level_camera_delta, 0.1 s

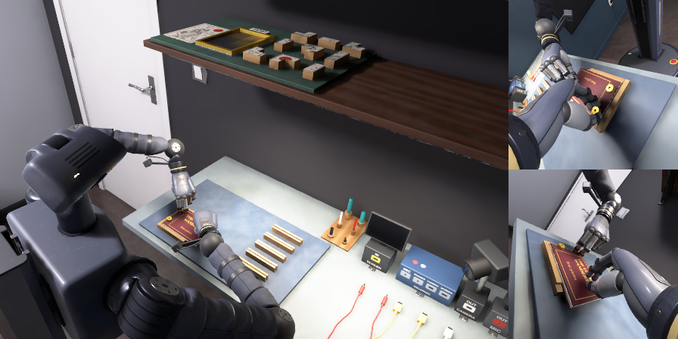R -163 947 996, -14 84 53, -22 -55 81, 4, tips 15 38 124, 23 56 126, 6 56 125, -10 40 66, -22 39 59. L -241 949 1099, 1 100 1, -37 0 93, 10, tips 17 -33 124, 24 -58 125, 5 -59 125, -10 -43 56, -22 -42 51. Base. Camera 1002, 2 57 82, 100 -3 0

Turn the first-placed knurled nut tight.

R501505500499500500509t500491503i500500500r499500500l500499500 L501500499500555501490t500487496i499506498m500505498r500500500l501500500 B500500500
